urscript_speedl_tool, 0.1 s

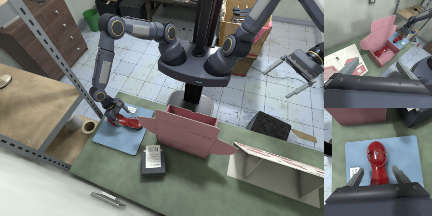R -257 850 454, 39 91 -14, -33 0 -94, 85. L 413 513 410, -73 61 -30, -43 -7 90, 110. Base. Camera 933, -4 85 52, 100 5 0

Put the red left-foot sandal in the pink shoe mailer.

speedl(in_tool([-0.044, 0.001, 0.106, 0.00, 0.00, 0.00]), a=5) # right
rq_move(58) # right
speedl(in_tool([0.000, 0.000, 0.000, 0.00, 0.00, 0.00]), a=5) # left
rq_move(0) # left
set_base([0.000, 0.000, 0.00])
